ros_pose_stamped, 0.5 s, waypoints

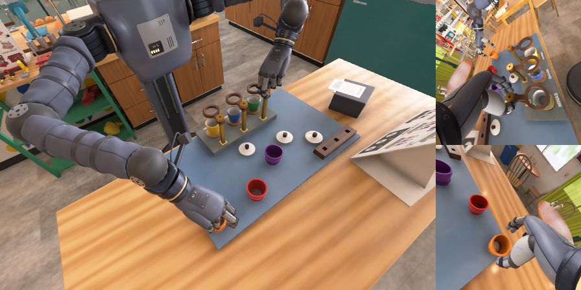R 685 -209 93, 0 0 -100, 86 50 0, 71, tips 15 4 124, 24 90 126, 6 90 125, -10 41 66, -21 39 60. L 491 173 166, 0 1 -100, -30 95 1, 17, tips 16 -31 124, 24 -63 125, 6 -64 125, -10 -43 56, -22 -42 51. Base. Camera 860 -269 589, -54 32 -78, 61 78 -10
right_pose: {position: {x: 0.6848, y: -0.2088, z: 0.0931}, orientation: {x: -0.499, y: -0.867, z: 0.001, w: 0.000}}
right_gripper: {position: 0.0711}
right_thumb: {thumb_x: 0.0148, thumb_y: 0.0036, thumb_z: 0.1243}
right_index: {index_x: 0.0238, index_y: 0.0898, index_z: 0.1255}
right_middle: {middle_x: 0.0063, middle_y: 0.0896, middle_z: 0.1252}
right_ring: {ring_x: -0.0097, ring_y: 0.0405, ring_z: 0.0657}
right_little: {little_x: -0.0211, little_y: 0.0388, little_z: 0.0597}
left_pose: {position: {x: 0.4909, y: 0.1730, z: 0.1664}, orientation: {x: -0.150, y: 0.989, z: 0.005, w: 0.000}}
left_gripper: {position: 0.0172}
left_thumb: {thumb_x: 0.0162, thumb_y: -0.0312, thumb_z: 0.1239}
left_index: {index_x: 0.0237, index_y: -0.0627, index_z: 0.1248}
left_middle: {middle_x: 0.0056, middle_y: -0.0642, middle_z: 0.1250}
left_ring: {ring_x: -0.0099, ring_y: -0.0428, ring_z: 0.0556}
left_little: {little_x: -0.0219, little_y: -0.0418, little_z: 0.0509}
base: {forward: 0.0000, left: 0.0000, turn_left: 0.000}

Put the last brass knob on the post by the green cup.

right_pose: {position: {x: 0.6848, y: -0.2091, z: 0.0933}, orientation: {x: -0.499, y: -0.867, z: 0.001, w: 0.000}}
right_gripper: {position: 0.0707}
right_thumb: {thumb_x: 0.0149, thumb_y: 0.0041, thumb_z: 0.1242}
right_index: {index_x: 0.0237, index_y: 0.0900, index_z: 0.1255}
right_middle: {middle_x: 0.0062, middle_y: 0.0897, middle_z: 0.1248}
right_ring: {ring_x: -0.0097, ring_y: 0.0406, ring_z: 0.0653}
right_little: {little_x: -0.0213, little_y: 0.0392, little_z: 0.0594}
left_pose: {position: {x: 0.4917, y: 0.1726, z: 0.1673}, orientation: {x: 0.229, y: 0.973, z: 0.003, w: 0.000}}
left_gripper: {position: 0.0023}
left_thumb: {thumb_x: 0.0145, thumb_y: -0.0381, thumb_z: 0.1219}
left_index: {index_x: 0.0232, index_y: -0.0601, index_z: 0.1238}
left_middle: {middle_x: 0.0056, middle_y: -0.0601, middle_z: 0.1235}
left_ring: {ring_x: -0.0101, ring_y: -0.0428, ring_z: 0.0555}
left_little: {little_x: -0.0213, little_y: -0.0411, little_z: 0.0515}
base: {forward: 0.0002, left: 0.0000, turn_left: 0.000}
